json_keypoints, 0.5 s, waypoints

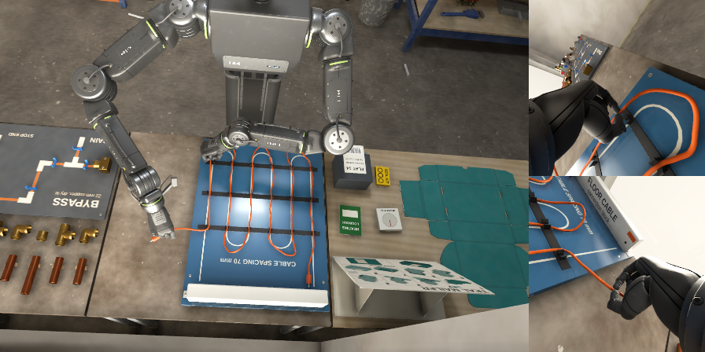R 573 -227 62, 1 2 -100, 89 45 2, 0, tips 15 30 91, 16 44 92, 5 38 53, -8 36 47, -18 35 43. L 298 -130 48, 16 -2 -99, 13 99 0, 0, tips 14 -31 91, 16 -45 92, 5 -37 54, -8 -35 48, -18 -34 44. Base. Camera 914 -16 1137, -46 6 -89, -3 100 9
{"right": {"points": [571.6, -228.8, 182.0, 564.5, -231.1, 61.8, 582.4, -222.1, 62.3], "thumb": [14.5, 30.4, 90.7], "index": [16.4, 43.6, 92.1], "middle": [5.1, 38.1, 52.5], "ring": [-8.2, 35.8, 47.0], "little": [-18.3, 34.7, 43.1]}, "left": {"points": [279.0, -127.3, 166.1, 299.6, -120.1, 47.7, 297.1, -139.9, 47.7], "thumb": [14.3, -30.9, 90.9], "index": [16.3, -44.5, 91.9], "middle": [5.4, -37.0, 54.4], "ring": [-8.5, -35.4, 48.3], "little": [-17.9, -34.2, 43.8]}, "base": [0.0, 0.0, 0.000]}

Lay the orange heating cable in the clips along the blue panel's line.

{"right": {"points": [596.1, -190.7, 181.5, 607.8, -210.9, 63.3, 618.9, -193.8, 63.2], "thumb": [15.2, 39.8, 85.2], "index": [17.7, 34.0, 85.6], "middle": [5.2, 38.1, 52.5], "ring": [-8.3, 35.4, 47.3], "little": [-17.8, 34.0, 43.7]}, "left": {"points": [267.7, -127.0, 167.2, 285.8, -118.0, 48.5, 284.6, -138.1, 48.5], "thumb": [15.2, -38.8, 87.0], "index": [17.4, -37.5, 88.0], "middle": [5.4, -38.0, 53.4], "ring": [-8.5, -36.4, 47.3], "little": [-17.9, -35.2, 42.8]}, "base": [0.0, -0.1, 0.000]}
